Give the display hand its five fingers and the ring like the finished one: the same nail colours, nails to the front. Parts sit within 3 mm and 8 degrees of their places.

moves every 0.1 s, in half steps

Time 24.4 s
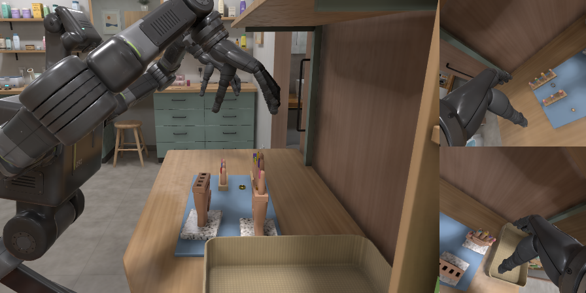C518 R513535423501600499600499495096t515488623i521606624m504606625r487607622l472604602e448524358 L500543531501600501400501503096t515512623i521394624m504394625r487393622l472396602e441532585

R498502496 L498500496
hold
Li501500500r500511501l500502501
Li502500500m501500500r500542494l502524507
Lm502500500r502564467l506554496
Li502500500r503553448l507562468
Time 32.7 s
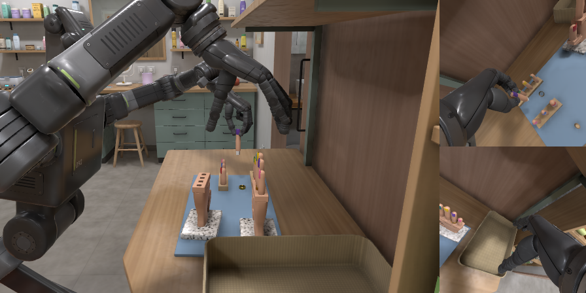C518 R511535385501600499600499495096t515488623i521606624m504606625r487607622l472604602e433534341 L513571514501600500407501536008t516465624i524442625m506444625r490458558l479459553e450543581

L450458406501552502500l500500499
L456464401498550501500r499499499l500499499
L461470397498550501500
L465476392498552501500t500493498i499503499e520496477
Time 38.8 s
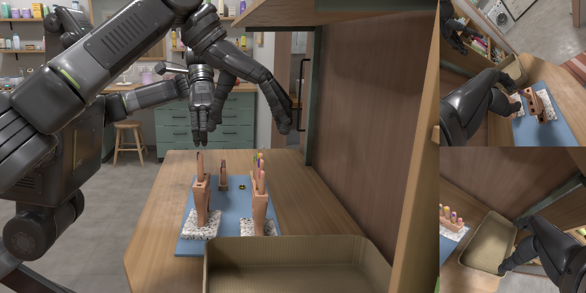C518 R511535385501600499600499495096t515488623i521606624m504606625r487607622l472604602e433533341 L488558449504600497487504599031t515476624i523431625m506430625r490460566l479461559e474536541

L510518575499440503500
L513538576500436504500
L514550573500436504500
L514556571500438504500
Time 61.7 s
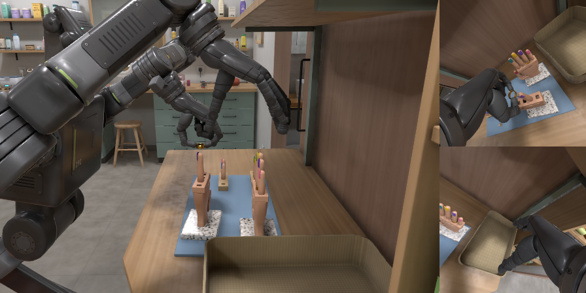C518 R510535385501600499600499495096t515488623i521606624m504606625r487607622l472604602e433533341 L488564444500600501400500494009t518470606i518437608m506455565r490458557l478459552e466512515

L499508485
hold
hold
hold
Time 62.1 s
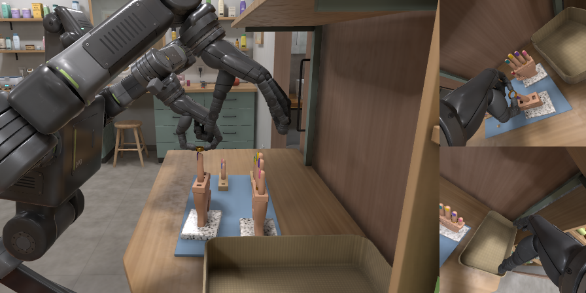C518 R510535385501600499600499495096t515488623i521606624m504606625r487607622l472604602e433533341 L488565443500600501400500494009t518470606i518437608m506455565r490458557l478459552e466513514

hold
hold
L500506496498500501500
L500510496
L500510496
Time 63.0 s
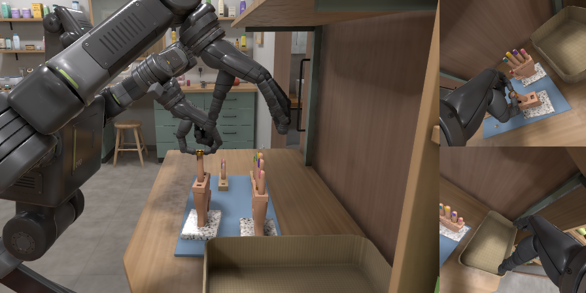C518 R510535385501600499600499495096t515488623i521606624m504606625r487607622l472604602e433533341 L488568443500600500400500494009t518470606i518437608m506455565r490458557l478459552e467514514

L500512496t500499499i500506497
L500512496
L500512496
hold
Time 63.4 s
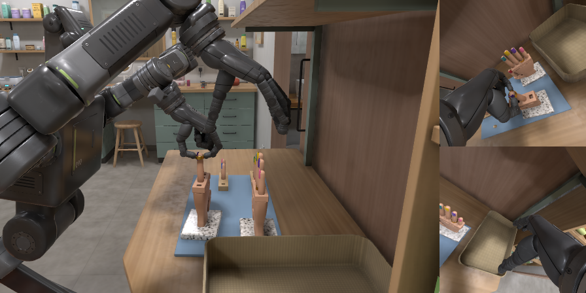C518 R510535385501600499600499495096t515488623i521606624m504606625r487607622l472604602e433533341 L488570442500600500400500494009t518470607i518437608m506455565r490458557l478459552e468515514

hold
hold
L499502498496500500500
L499504498490500498500
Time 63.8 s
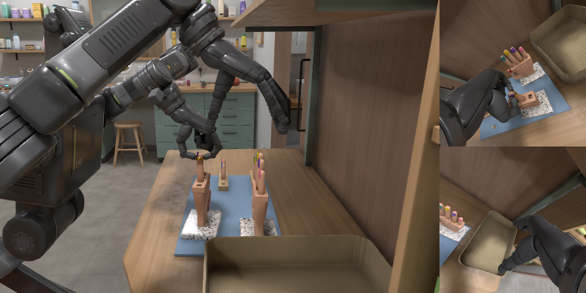C518 R510535385501600499600499495096t515488623i521606624m504606625r487607622l472604602e433533341 L488571442500600498400500494009t518470607i518437608m506455565r490458557l478459552e468516514

L500506500483500497500
L500506500477500498500
L500510500470500499500
L500514500468500498500
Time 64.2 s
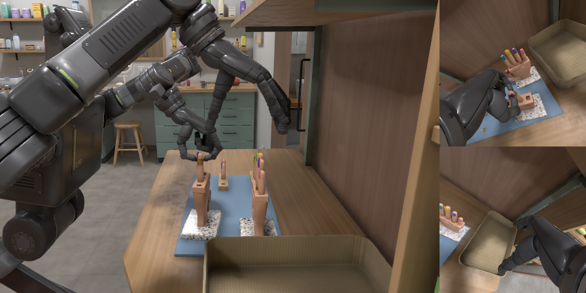C518 R510535385501600499600499495096t515488623i521606624m504606625r487607622l472604602e433533341 L488572442501598480400500495009t518470607i518437608m506455565r490458557l478459552e470519521

L500518500470500499500e505530593
L499522498473500500500e502528586
L499528498479500499500e502530577
L498530496487500500500
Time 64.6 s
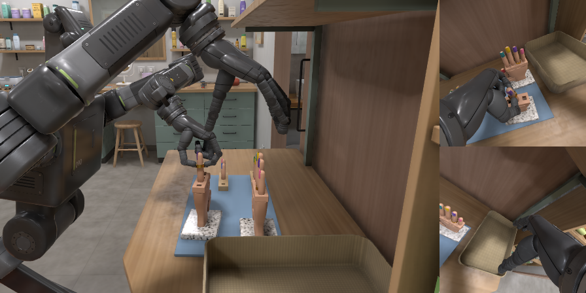C518 R510535385501600499600499495096t515488623i521606624m504606625r487607622l472604602e433533341 L488577442502593464400500494009t518470607i518437608m506455565r490458557l478459552e472524529

L501532497
L500532496
L500530496
L498526496
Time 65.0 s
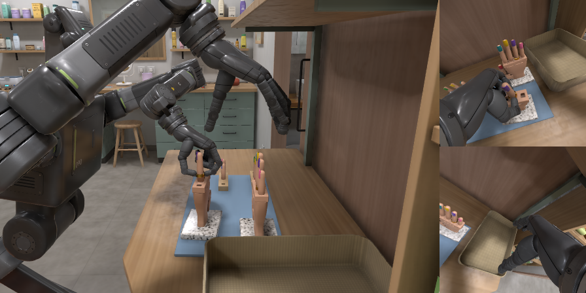C518 R510535385501600499600499495096t515488623i521606624m504606625r487607622l472604602e433533341 L488583442502593463400500494009t518470607i518437608m506455565r490458557l478459552e473528530

L499520498499500498500
L499514498
L499508498
hold
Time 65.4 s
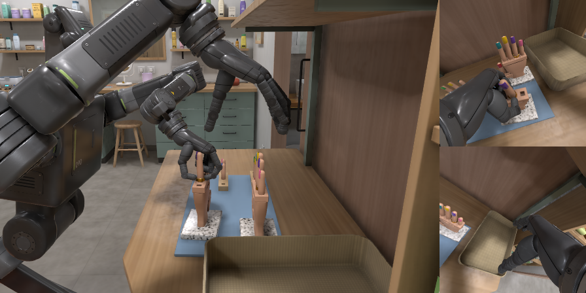C518 R510535385501600499600499495096t515488623i521606624m504606625r487607622l472604602e433533341 L488585442503592462400500495009t518470607i518437608m506455565r490458557l478459552e474530530

hold
Li500503499
Lt499500500i500501500
Lt500501500i500499500
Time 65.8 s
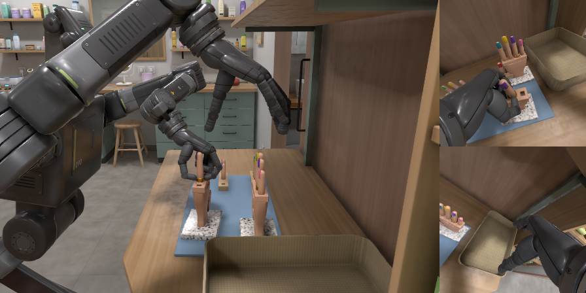C518 R510535385501600499600499495096t515488623i521606624m504606625r487607622l472604602e433533341 L488585442502593462400500494010t518471607i518437608m506455565r490458557l478459552e474530530

L501502497t500502500i500498500
Lt500503500i500498499
Lt500504501i500497500
Lt499507501i499492500m500501503r500501502l500500502
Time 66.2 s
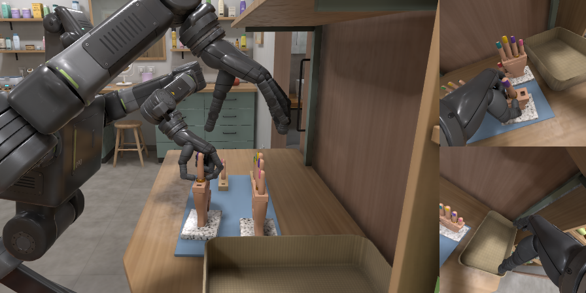C518 R510535385501600499600499495096t515488623i521606624m504606625r487607622l472604602e433533341 L488585442502593462400500494015t518474607i518434608m506455565r490458557l478459552e474530530

Lt499505500i499493500m500500506r500501504
Lm500500506l501502504
Lt499500499m500500506l500501503
L498498496r500500502l500500503
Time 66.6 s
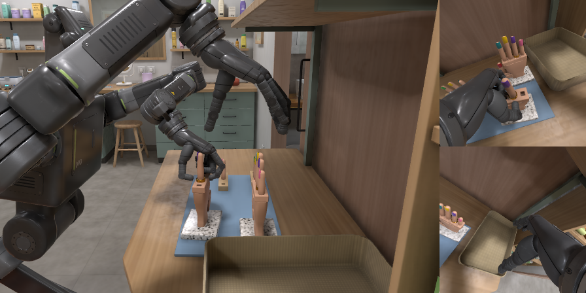C518 R510535385501600499600499495096t515488623i521606624m504606625r487607622l472604602e433533341 L488585442502593462400500494022t517478607i517428608m506456572r490459561l478460556e474530530

L499492498m500501503r500500502l500500502
L501482502503500501500
L504474507507500501500r500500502
L509472514518500500500r500500502l501500501
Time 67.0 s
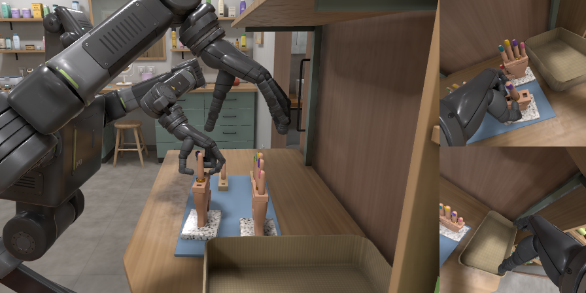C518 R510535385501600499600499495096t515488623i521606624m504606625r487607622l472604602e433533341 L489581444502594465400500495021t517478606i517428608m506457574r490459564l478460558e473528531

L517472521529500499500r500500502
L521478525537500502500r500500502e480464528
L526484530541500502500l500501501e481466525
L524490526537500502500e483472520
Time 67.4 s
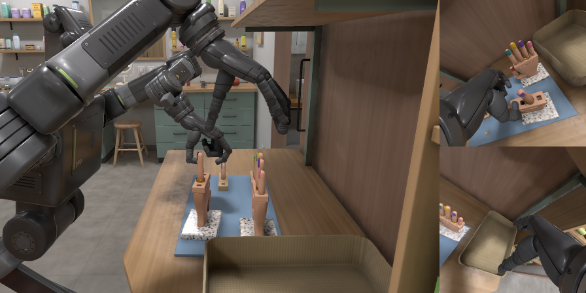C518 R510535385501600499600499495096t515488623i521606624m504606625r487607622l472604602e433533341 L493577451501599490400500495021t517478606i517428608m506457574r490459566l478460559e470521527

L516496519528500502500e489486523
L509498509516500501500
L504498503509500500500
hold
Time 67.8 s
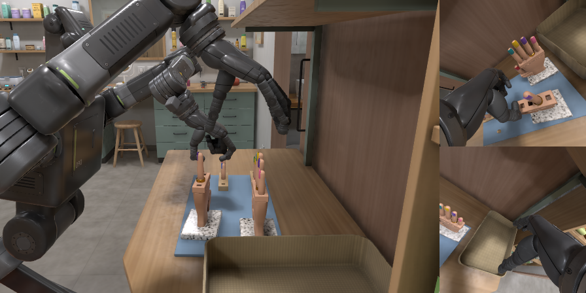C518 R510535385501600499600499495096t515488623i521606624m504606625r487607622l472604602e433533341 L495576453500600501400500495021t517478606i517428608m506457574r490459566l478461559e469518524

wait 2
Lt500500501i500499502m500500501
Lt501505508i500492510m499499511
Lt502517516i501480516m498486534
Lt500528516i505472514m499463547
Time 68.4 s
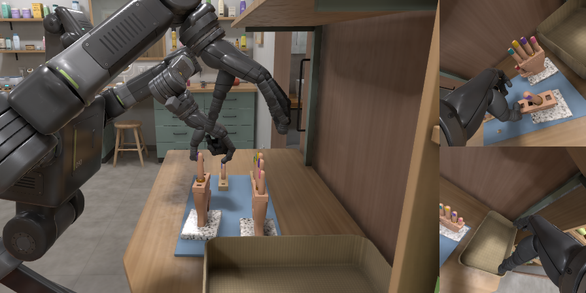C518 R510535385501600499600499495096t515488623i521606624m504606625r487607622l472604602e433533341 L495576453500600501400500495032t518483615i516419618m505456587r490459566l478461559e469518524

Lt500528508i507477506m501442538
Lt498518501m502455518
Lt498508499i503496499m502472502
Lm501488499
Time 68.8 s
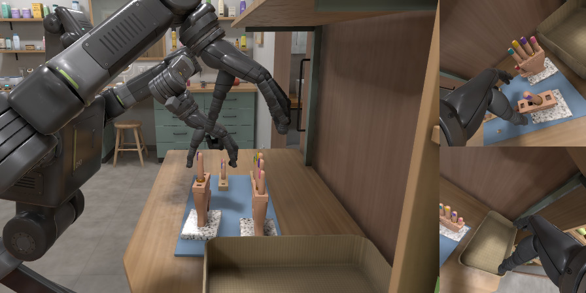C518 R510535385501600499600499495096t515488623i521606624m504606625r487607622l472604602e433533341 L495576453500600501400500495096t516511623i523396624m506401625r490459566l478461559e469518524

Lt499501500
hold
hold
L504502505t500495501i500509501m500507500
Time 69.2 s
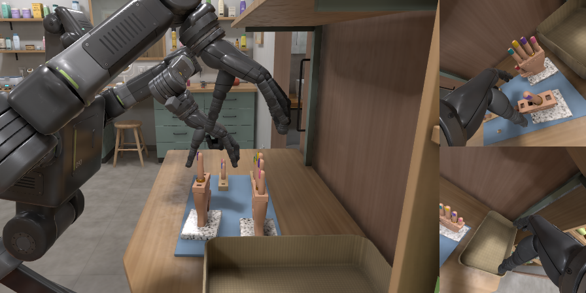C518 R510535385501600499600499495096t515488623i521606624m504606625r487607622l472604602e433533341 L495576453500600501400500495096t515512623i523395624m507394625r490459566l478461559e469518524

L511504513t500490501i500515501m500513500
L518504523t500489501i500514501m500513501
L521504530t500487500i500512500m500513500
L526504539t500488500i500512500m500512500
